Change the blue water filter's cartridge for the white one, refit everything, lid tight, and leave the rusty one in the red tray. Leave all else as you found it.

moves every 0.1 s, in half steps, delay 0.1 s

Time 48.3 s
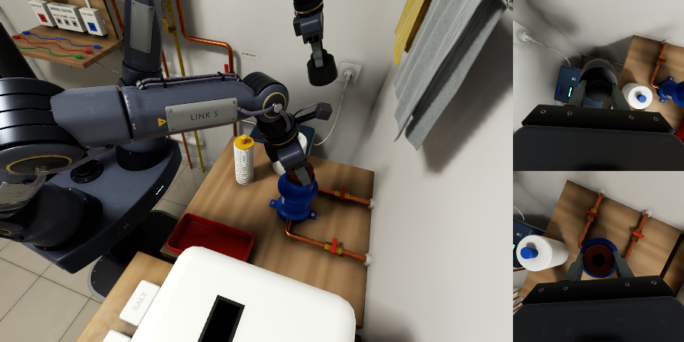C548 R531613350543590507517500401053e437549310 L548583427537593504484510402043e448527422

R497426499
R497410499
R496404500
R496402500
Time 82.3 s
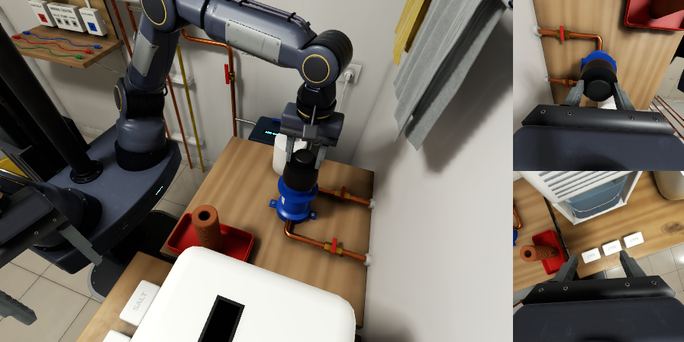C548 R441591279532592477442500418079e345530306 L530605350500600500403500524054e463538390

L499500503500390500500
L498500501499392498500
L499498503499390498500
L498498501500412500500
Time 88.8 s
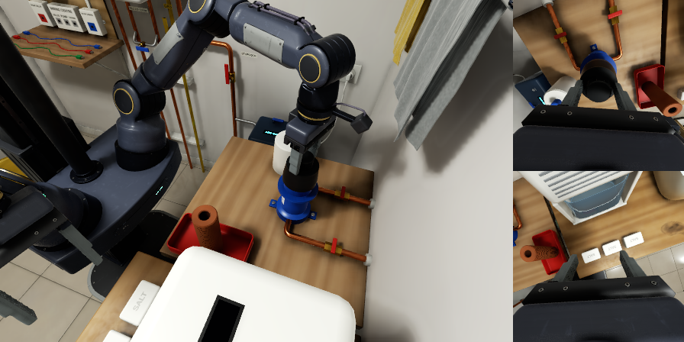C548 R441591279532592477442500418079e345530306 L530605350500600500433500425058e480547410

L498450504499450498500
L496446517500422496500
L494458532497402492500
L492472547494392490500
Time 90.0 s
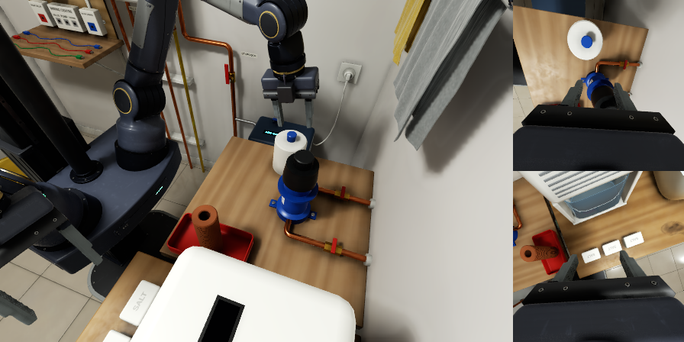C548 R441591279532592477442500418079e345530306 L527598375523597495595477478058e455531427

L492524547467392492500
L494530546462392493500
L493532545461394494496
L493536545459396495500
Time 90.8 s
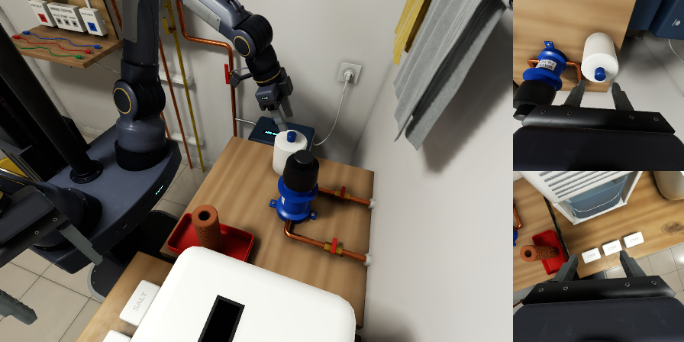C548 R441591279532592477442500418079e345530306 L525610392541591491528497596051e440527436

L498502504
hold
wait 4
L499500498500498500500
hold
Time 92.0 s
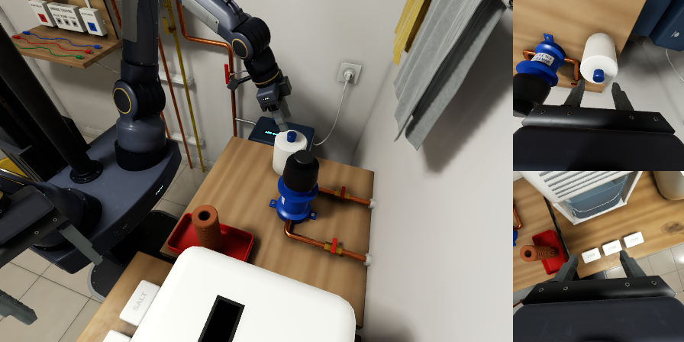C548 R441591279532592477442500418079e345530306 L525611393542590491520500598051e440527437

L515530498500500500492
L520540497
L520542497500500500496
L515534498
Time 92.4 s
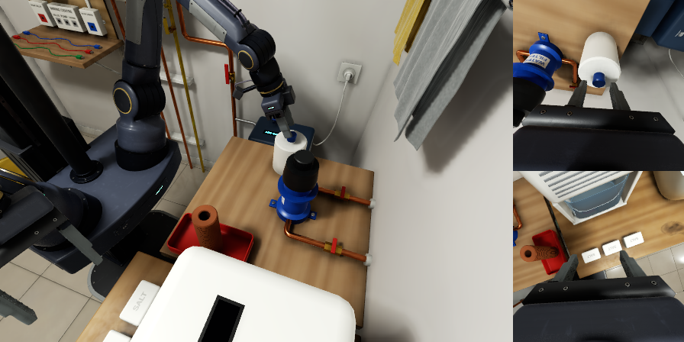C548 R441591279532592477442500418079e345530306 L528618392542591491520500598039e444528434

L511524498
L504510500
hold
L498498501
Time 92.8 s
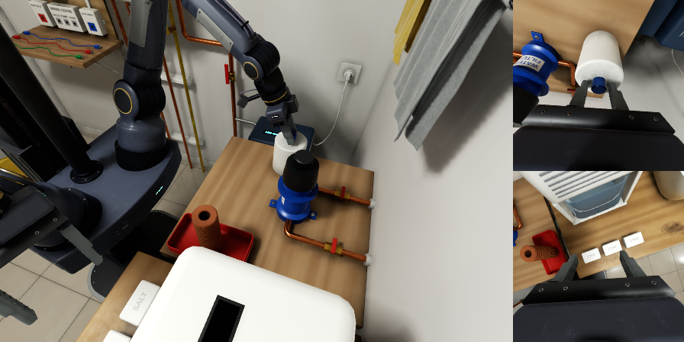C548 R441591279532592477442500418079e345530306 L531623391542591491520500598039e449529431

L498498501500500500474
hold
hold
hold
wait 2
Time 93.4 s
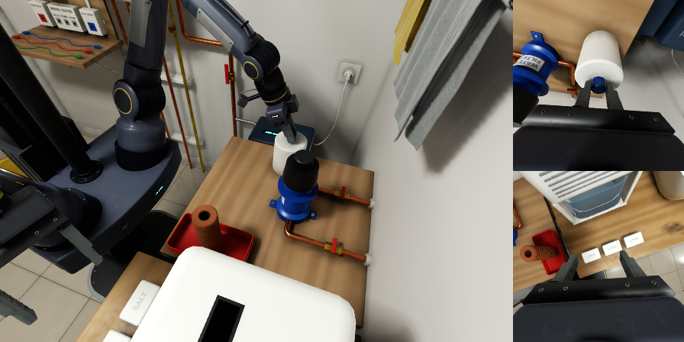C548 R441591279532592477442500418079e345530306 L531623392541591491520500598026e449529431

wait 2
L497476499500502500500
L497448499500506500500
L497416499499508498500
L498396501499510498500
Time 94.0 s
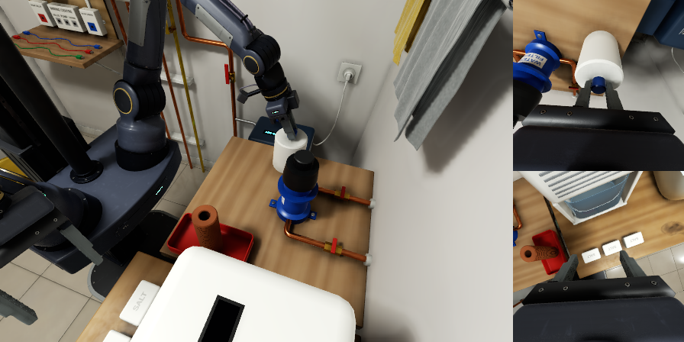C548 R441591279532592477442500418079e345530306 L531618391541591491522500598026e447528433

L497390499500510500500
L499388498500510500500
L500388496500510500500
L499390491500512500500
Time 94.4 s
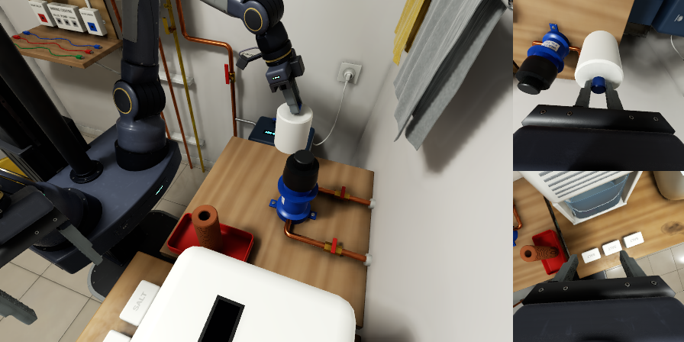C548 R441591279532592477442500418079e345530306 L530595391541591487529500596026e440527437

L497394473502512499500
L498404452501514497500
L499424427499514498500
L499446408500514500500
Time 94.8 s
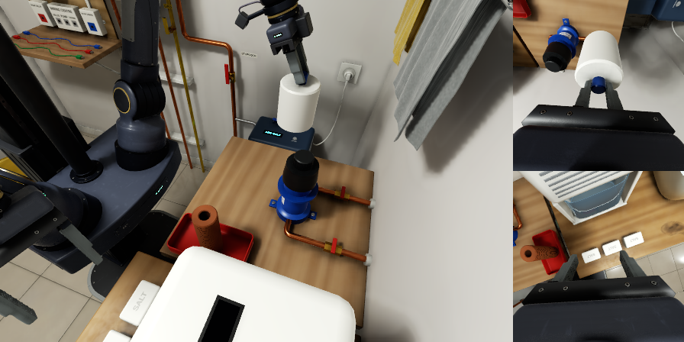C548 R441591279532592477442500418079e345530306 L530573386540590484538500592026e441527435

L501468396500512500500
L501486393500510500500
L500498391499512498500
L501506403499510498500
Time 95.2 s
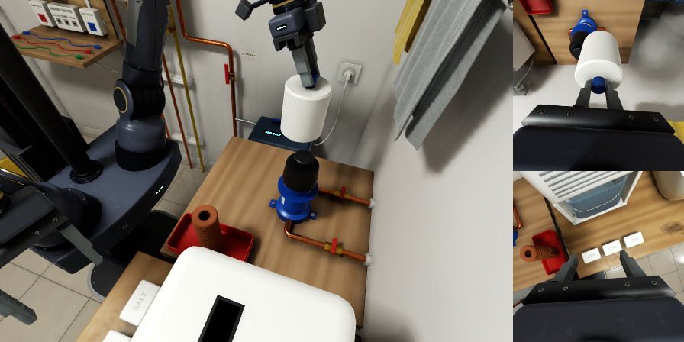C548 R441591279532592477442500418079e345530306 L531565364537591481546500589026e450528425

L499520437499506498500
L497532469
L499522494
L498506501
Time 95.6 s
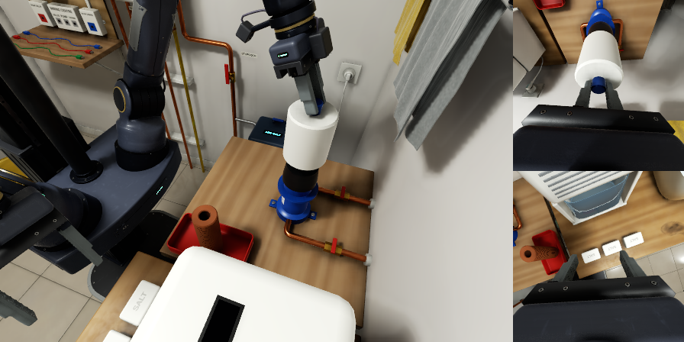C548 R441591279532592477442500418079e345530306 L531569349537590479551499586026e455530417

hold
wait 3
L498498504
hold
L499498503
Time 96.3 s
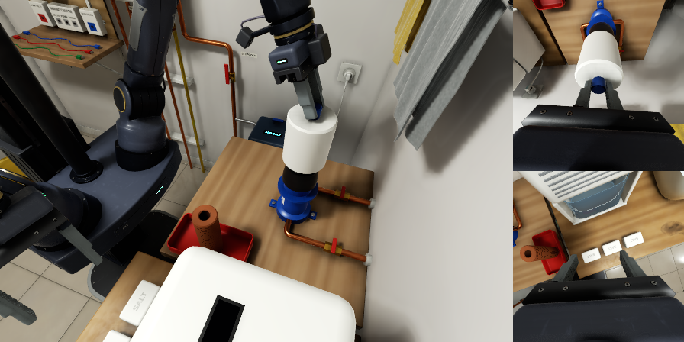C548 R441591279532592477442500418079e345530306 L531570349537590479551499586026e455530417

hold
hold
hold
L497514502
L498532501
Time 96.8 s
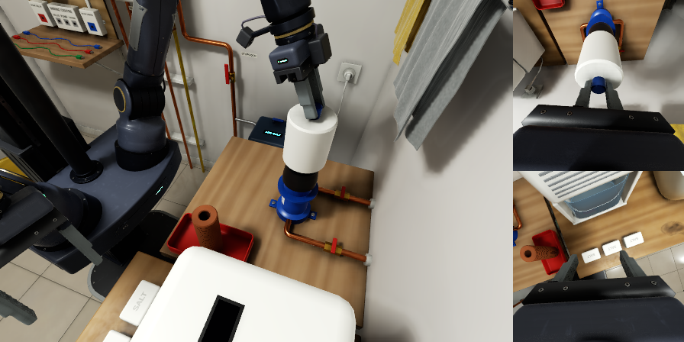C548 R441591279532592477442500418079e345530306 L531571349537590479551500586026e455530417

L499550503
L499562503
L497570502
L497566502498500501500
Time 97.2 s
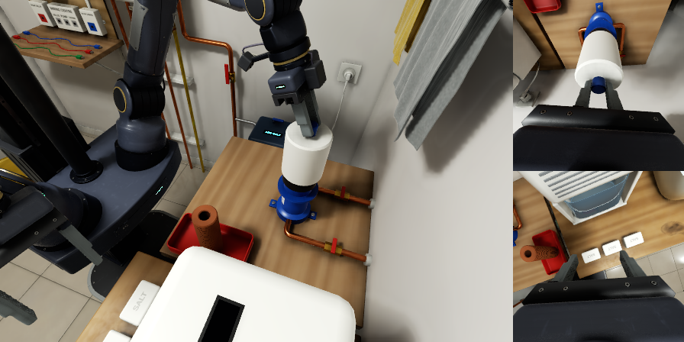C548 R441591279532592477442500418079e345530306 L531583349537590479551499586026e455530419

L497554502
L498540501
L498526501
L498516501
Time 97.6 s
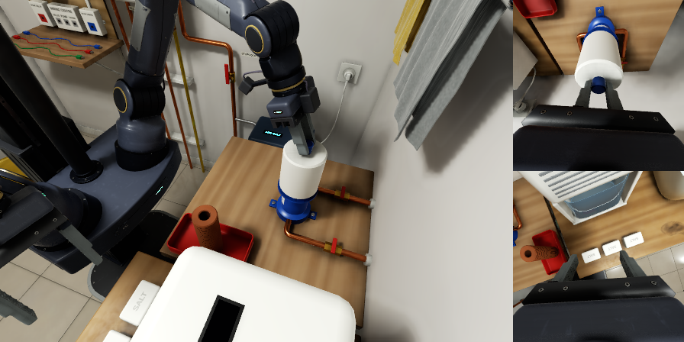C548 R441591279532592477442500418079e345530306 L531594349537590478551500586026e456530419

L497508502
hold
hold
L498502501
L498498501500500500500
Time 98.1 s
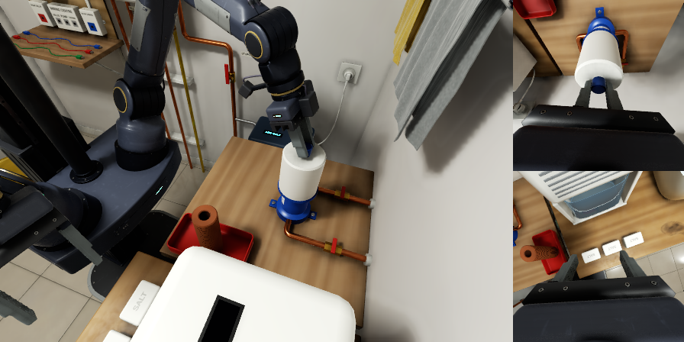C548 R441591279532592477442500418079e345530306 L531595349537590478551500586026e456530419

hold
hold
hold
L498498501500500500517
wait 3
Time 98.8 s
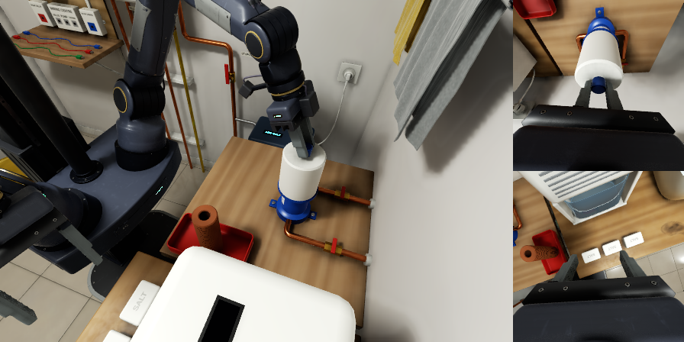C548 R441591279532592477442500418079e345530306 L531595349537590478551500586026e456530419

hold
hold
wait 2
L492480505
L481462512500500500509
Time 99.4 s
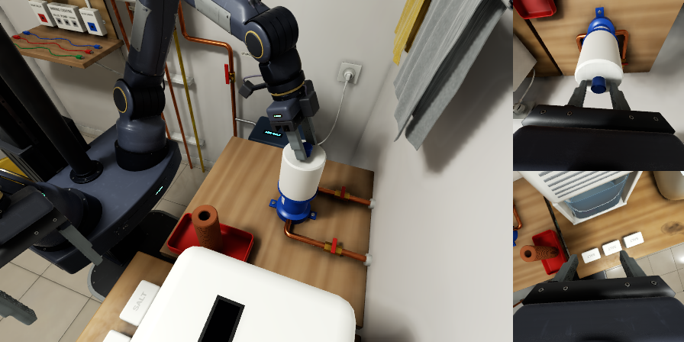C548 R441591279532592477442500418079e345530306 L531595349537590478551500586043e456530419

L457450525501500502500
L434452539502500503521
L416464548502500503500
L411480551502500503524
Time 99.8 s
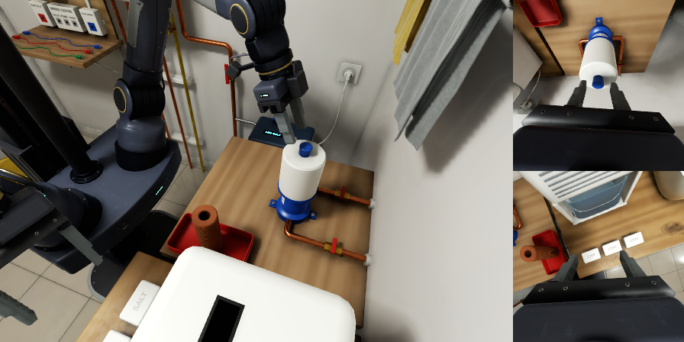C548 R441591279532592478442500418079e345530306 L523586354536591479551500586052e449528425

L411486553502500503500
L414488551503500505504
L433492540
L455494526
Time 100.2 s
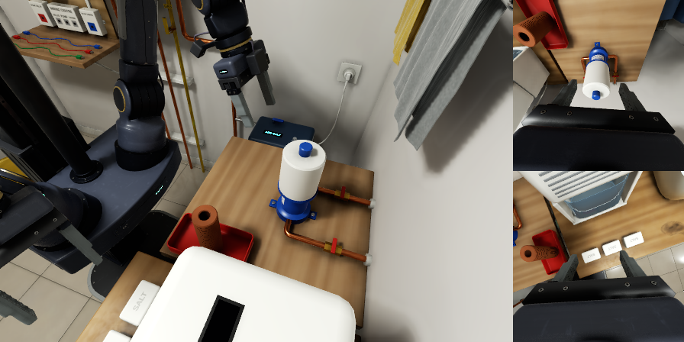C548 R441591279532592478442500418079e345530306 L504583365534592480551500586080e435527438

L477498512
L490498504501502502500
hold
hold
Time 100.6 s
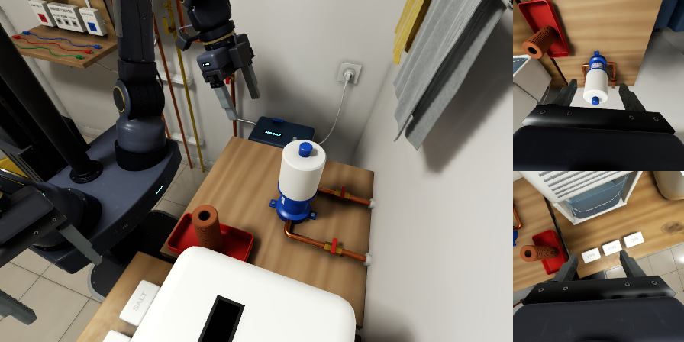C548 R441591279532592477442500418079e345530306 L498582369533592481551500586080e431527442

hold
hold
L500500500
hold
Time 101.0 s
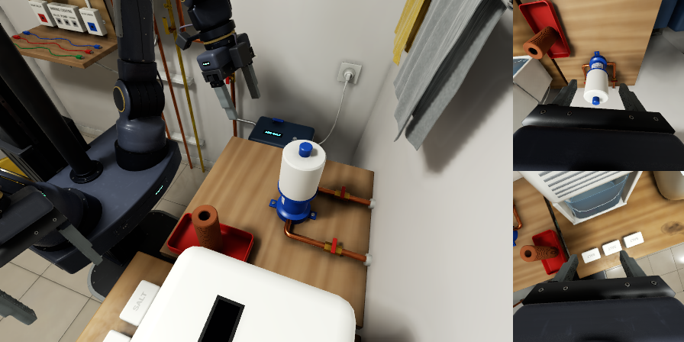C548 R441591279532592477442500418079e345530306 L498582369533593481551500586080e431527442

hold
hold
hold
hold
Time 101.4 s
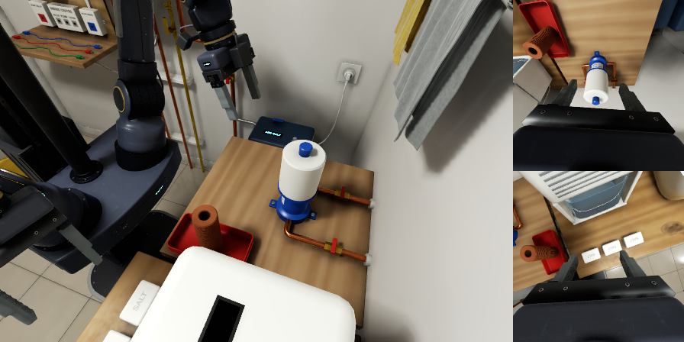C548 R441591279532592477442500418079e345530306 L498582368533593481551500586080e431527442

hold
hold
hold
hold
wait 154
done
